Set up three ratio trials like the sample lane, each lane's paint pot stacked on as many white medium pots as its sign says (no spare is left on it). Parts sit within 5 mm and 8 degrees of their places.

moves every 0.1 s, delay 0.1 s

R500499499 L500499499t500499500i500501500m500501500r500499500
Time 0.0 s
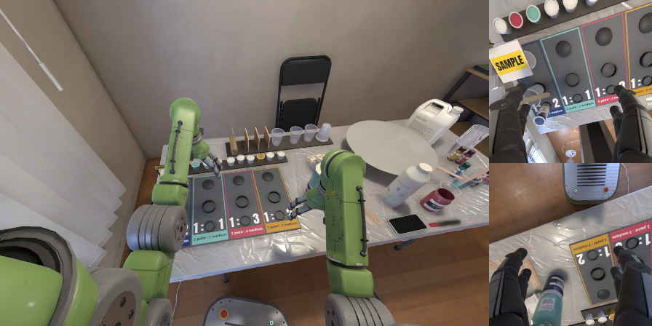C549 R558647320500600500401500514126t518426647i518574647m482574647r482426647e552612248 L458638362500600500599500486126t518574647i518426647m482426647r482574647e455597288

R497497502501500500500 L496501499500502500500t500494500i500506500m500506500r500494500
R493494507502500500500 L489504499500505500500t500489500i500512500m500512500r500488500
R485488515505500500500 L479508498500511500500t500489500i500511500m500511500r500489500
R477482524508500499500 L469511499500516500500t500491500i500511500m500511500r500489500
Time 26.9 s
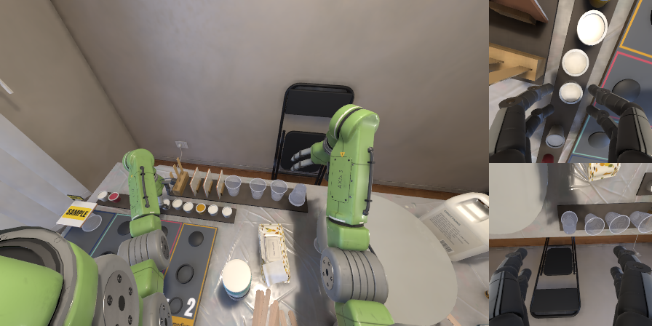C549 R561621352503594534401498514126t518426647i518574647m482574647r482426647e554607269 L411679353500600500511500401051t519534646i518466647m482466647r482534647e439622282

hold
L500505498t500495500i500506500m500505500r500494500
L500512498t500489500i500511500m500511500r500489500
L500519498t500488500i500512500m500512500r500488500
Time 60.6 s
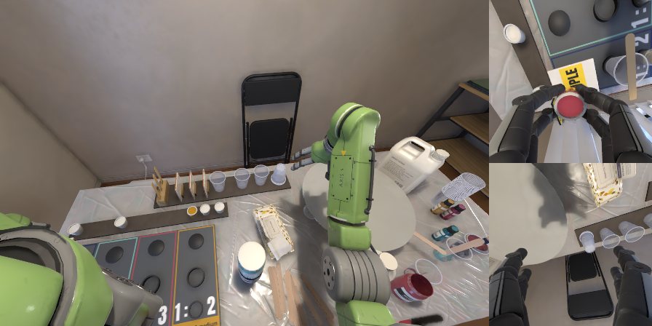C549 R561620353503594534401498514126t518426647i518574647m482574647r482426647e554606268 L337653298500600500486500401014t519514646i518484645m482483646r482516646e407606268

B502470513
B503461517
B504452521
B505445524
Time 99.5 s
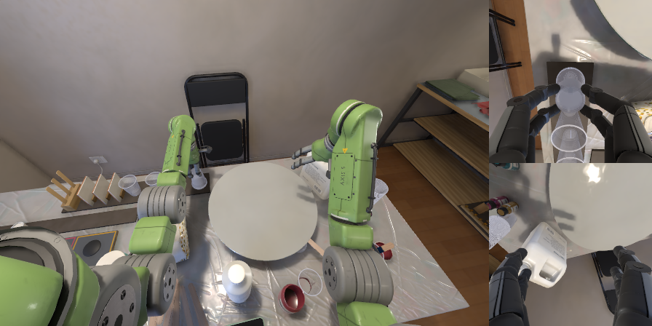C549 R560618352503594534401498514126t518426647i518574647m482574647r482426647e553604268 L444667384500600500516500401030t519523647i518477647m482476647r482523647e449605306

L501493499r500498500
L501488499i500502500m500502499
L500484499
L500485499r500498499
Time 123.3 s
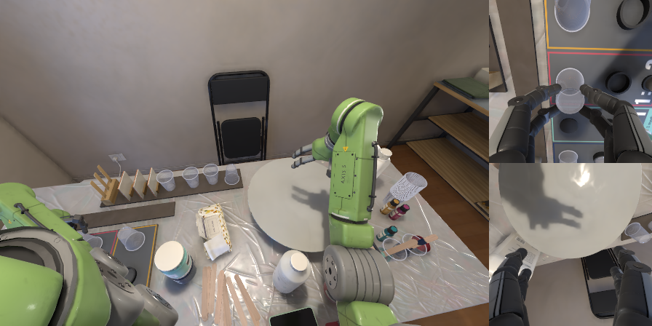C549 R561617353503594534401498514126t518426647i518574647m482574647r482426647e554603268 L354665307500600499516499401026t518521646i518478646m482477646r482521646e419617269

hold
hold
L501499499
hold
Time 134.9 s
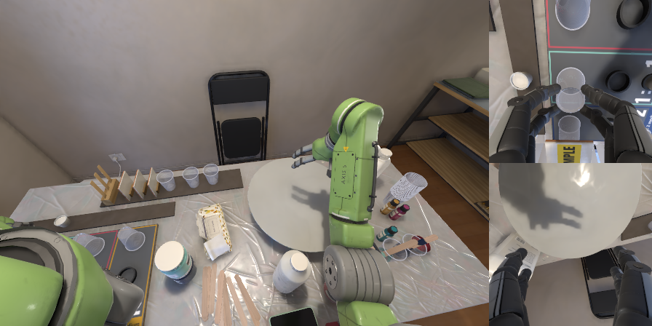C549 R561617353503594534401498514126t518426647i518574647m482574647r482426647e554603268 L315663301500600500516500401029t518523646i518478646m482477647r482523646e387600273

Lt500499500i500502499
hold
hold
L500504499i500502500
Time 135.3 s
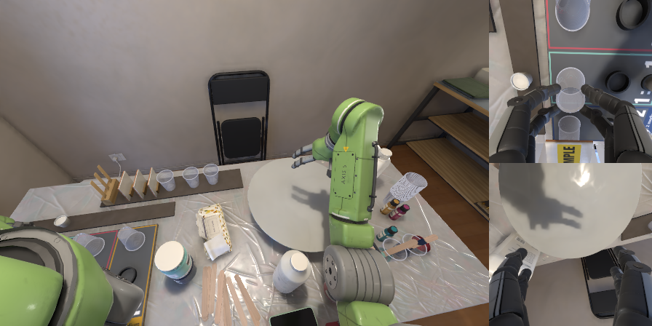C549 R561617353503594534401498514126t518426647i518574647m482574647r482426647e554603268 L315663301500600500516500401029t518523646i518478646m482477647r482523646e387601273

L500508499r500497499
L500509499
L500507499
hold
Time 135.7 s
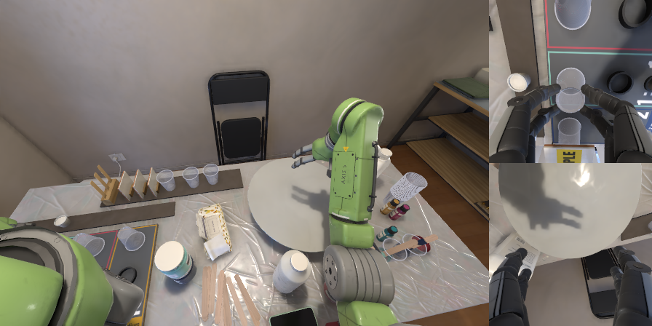C549 R561617353503594534401498514126t518426647i518574647m482574647r482426647e554603268 L315666301500600500516500401029t518523646i518478646m482477647r482522646e387601273

Lm500502499
hold
hold
Lm500501500r500498500
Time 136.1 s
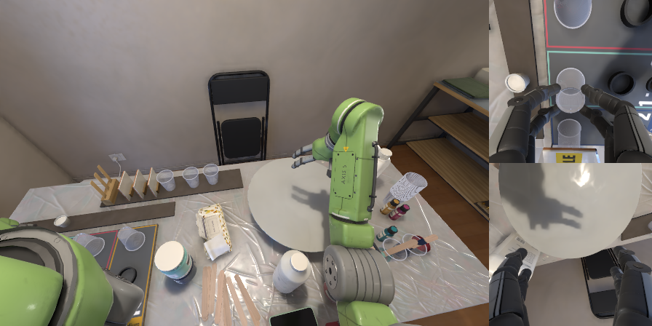C549 R561617353503594534401498514126t518426647i518574647m482574647r482426647e554603268 L315667301500600500516500401029t518523646i518477647m482477646r482523646e387602273

L501498499i500501500r500499500
Lt500501500i500499500m500499500r500501500
Lt500502500i500498500m500499500r500501500
L501498499t500503500i500498500m500498500r500502500
L501496499t500503500i500497500m500497500r500503500
L501493499t500505500i500494500m500494500r500506500
L502489500t500510500i500489500m500489500r500511500
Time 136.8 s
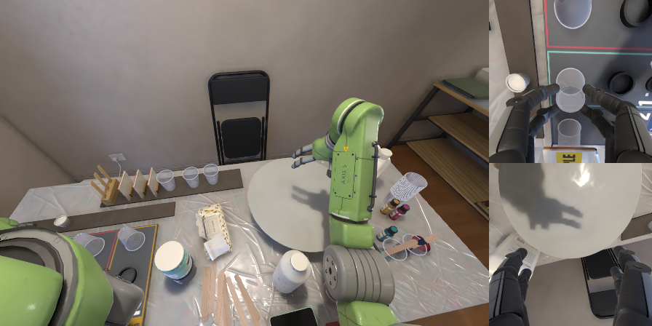C549 R561617353503594534401498514126t518426647i518574647m482574647r482426647e554603268 L315666301500600500516500401035t518526646i518475647m482475646r482525647e387601273

L508482504t500515500i500485500m500485500r500515500
L515475510t500517500i500482500m500483500r500518500
L527478520t500516500i500483500m500483500r500518500
L538485528
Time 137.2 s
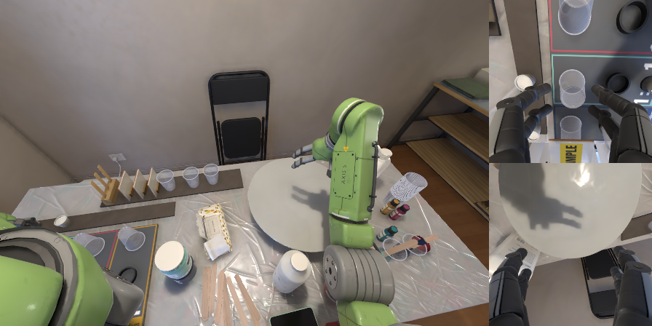C549 R561617353503594534401498514126t518426647i518574647m482574647r482426647e554603268 L318660303500600500516500401066t518542647i518460647m482460647r482540647e390601274

L545493533
L545497535
L545499535
L545500535
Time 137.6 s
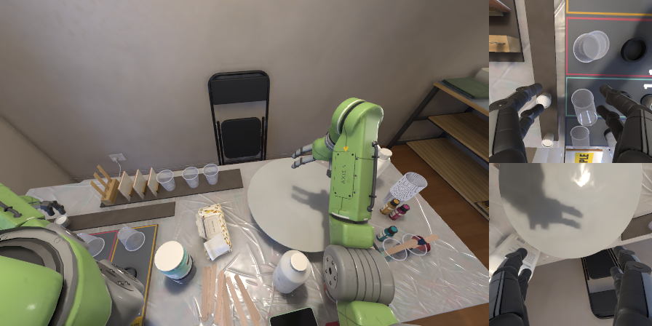C549 R561617353503594534401498514126t518426647i518574647m482574647r482426647e554603268 L334656316499600500516500401087t518552646i518449647m482449647r482552647e401604278

L545499535
L545499535
L545499534
L545500534
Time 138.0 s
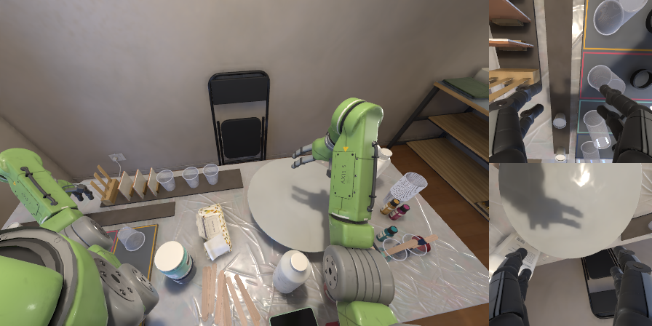C549 R561617353503594534401498514126t518426647i518574647m482574647r482426647e554603268 L354656333500600500516500401087t518552646i518449647m482448647r482552647e414606284

L545500534
L545499534
L544499534
L544499534
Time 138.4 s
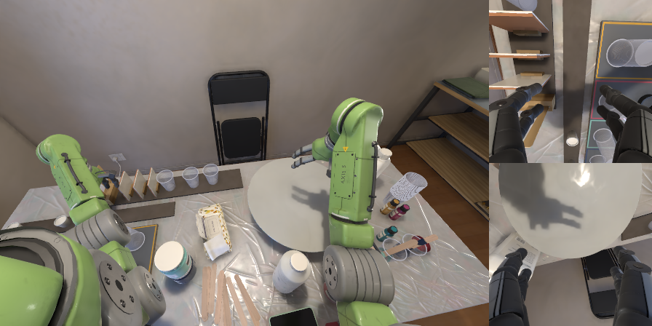C549 R561617353503594534401498514126t518426647i518574647m482574647r482426647e554603268 L370656345500600500516500401087t518552646i518449647m482448647r482552647e420605287

L544499534
L544499535
L545499535
L545500534
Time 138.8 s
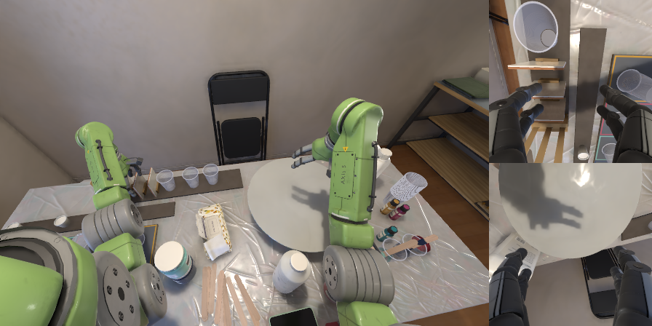C549 R561617352503594534401498514126t518426647i518574647m482574647r482426647e554603268 L388656360500600500516500401087t518552646i518449647m482448647r482552647e426604294

L543503533
L540506531
L529510522
L517512512
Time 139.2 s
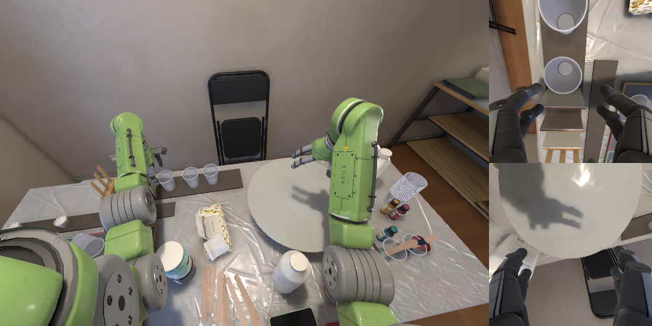C549 R560617352503594534401498514126t518426647i518574647m482574647r482426647e553603268 L405658374500600500516500401087t518552646i518449647m482448647r482552647e432601302

L507508503
L502502500
hold
hold
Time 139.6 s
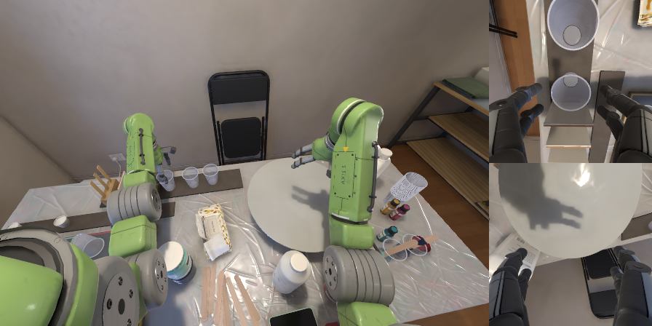C549 R560617352503594534401498514126t518426647i518574647m482574647r482426647e554603268 L410661377500600500516500401087t518552646i518449647m482448647r482552647e434602304

hold
hold
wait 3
L500508498t500491500i500505500m500506500r500495500
L500519498t500486500i500511500m500511500r500489500
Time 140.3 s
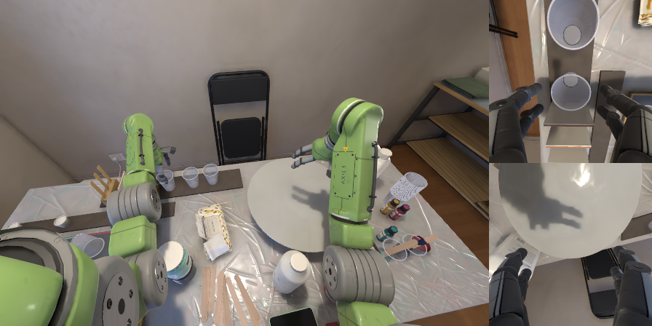C549 R560617352503594534401498514126t518426647i518574647m482574647r482426647e554603268 L410662378500600500516500401086t518551646i518449647m482448647r482552647e434602304

L500531497t500488500i500512500m500512500r500488500
L501535498i500512500m500512500r500488500
L501530499t500497500i500512500m500512500r500488500
L501518499t500493500i500512500m500512500r500488500
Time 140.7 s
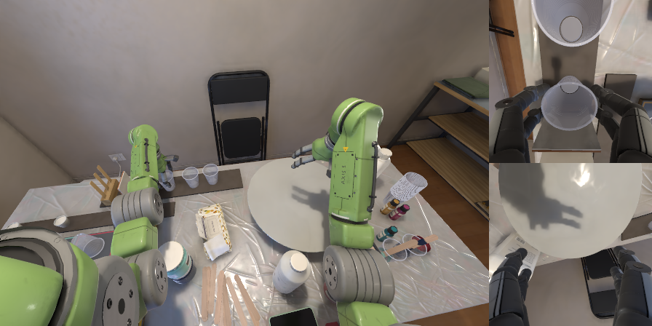C549 R560617352503594534401498514126t518426647i518574647m482574647r482426647e554603268 L410675377501600500516500401059t518538647i518463647m482463647r482538647e434607304

L500507499t500490500i500505500m500505500r500495500
Lt500495500i500505500m500505500r500495500
Li500500499m500499500r500500499
Lt500497500i500507499m500506499r500494499
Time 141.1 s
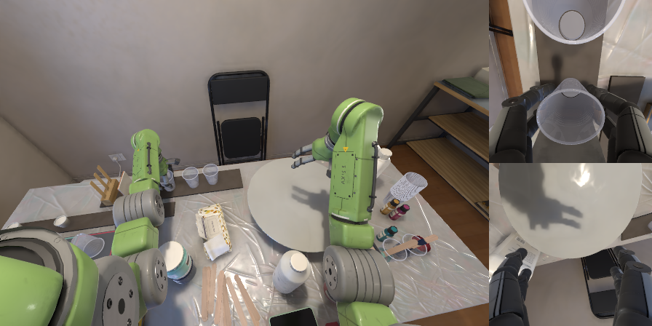C549 R560617352503594534401498514126t518426647i518574647m482574647r482426647e553603268 L409678377500600500516500401045t518531647i518470647m482470647r482531647e434608304

Lt500495499i500509498m500508498r500492498
L501498499
L501490499i500507499
L501479499r500493499
L501462499
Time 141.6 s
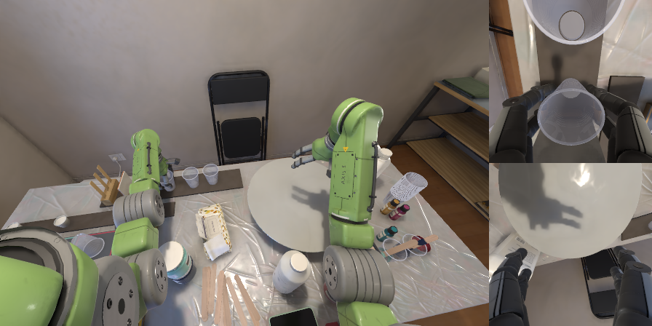C549 R560617352503594534401498514126t518426647i518574647m482574647r482426647e554603268 L409676377500600500516500401042t518530647i518472647m482471646r482530646e434607303

L500450498
L498445495
L494449490
L483460479
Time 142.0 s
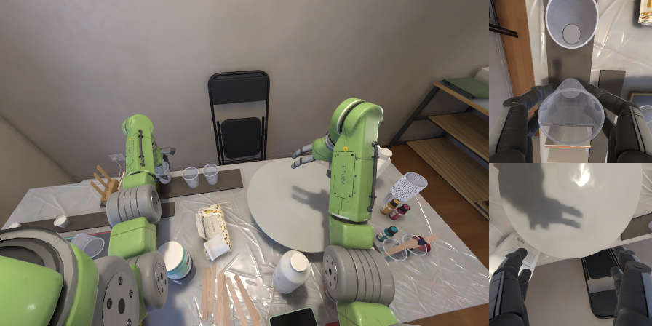C549 R560617352503594534401498514126t518426647i518574647m482574647r482426647e553603268 L409659377500600501516501401042t518529647i518472647m482472646r482530646e434601303

L473474467
L466487457
L463494454
L463499453
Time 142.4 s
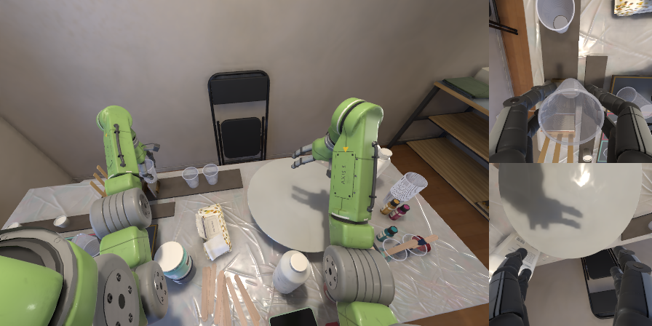C549 R560617352503594534401498514126t518426647i518574647m482574647r482426647e554603268 L398647363500600501516501401042t518529647i518472647m482472646r482529646e430598292

L463501453
L463501454
L463501454
L463501454
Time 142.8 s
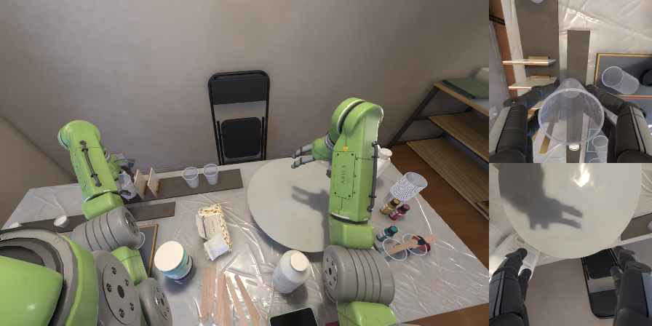C549 R560617353503594534401498514126t518426647i518574647m482574647r482426647e554603268 L382647344500600501516501401041t518529647i518472647m482472646r482529646e427600282

L463501454
L463500454
L464501454
L464501454
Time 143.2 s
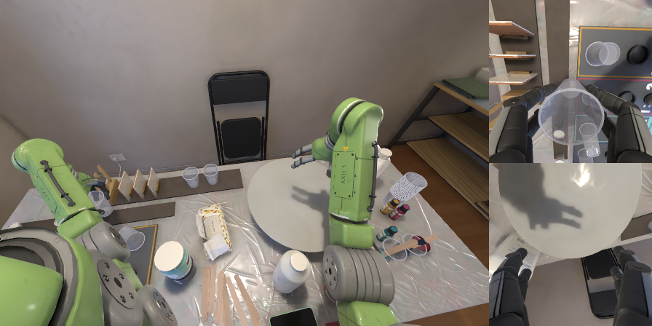C549 R561617353503594534401498514126t518426647i518574647m482574647r482426647e554603268 L368648328501600501516501401041t518529647i518472647m482472646r482529646e423602276

L464501454
L463500454
L463500454
L464501454
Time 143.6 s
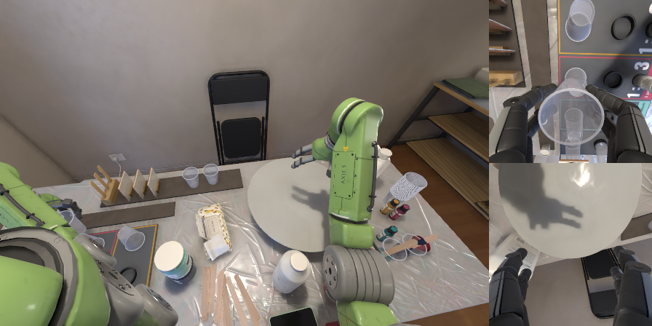C549 R561617353503594534401498514126t518426647i518574647m482574647r482426647e554603268 L353649309501600501516501401041t518529647i518472647m482472646r482529646e417602270

L464501455
L464501455
L463501454
L464504454
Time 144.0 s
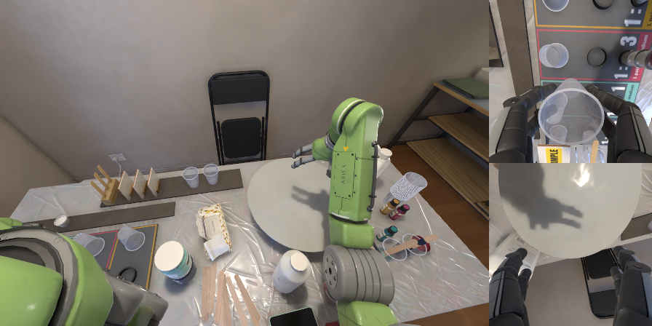C549 R561617353503594534401498514126t518426647i518574647m482574647r482426647e554603268 L336650289501600501516500401041t518529647i518472647m482472646r482529646e406602263

L465508456
L471518463
L477528472
L488538484
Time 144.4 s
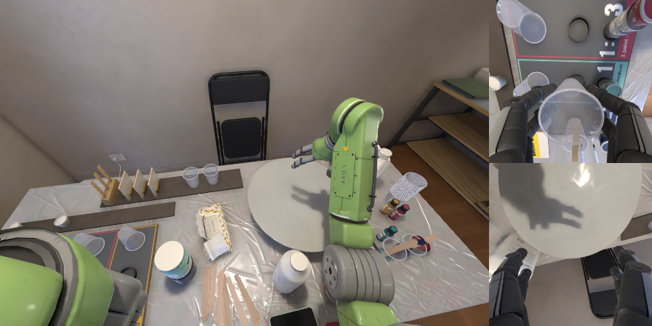C549 R561617353503594534401498514126t518426647i518574647m482574647r482426647e554603269 L324654274501600501516500401041t518529647i518472647m482472646r482529646e398602259

L496541494
L501534500
L502522501
L501509500
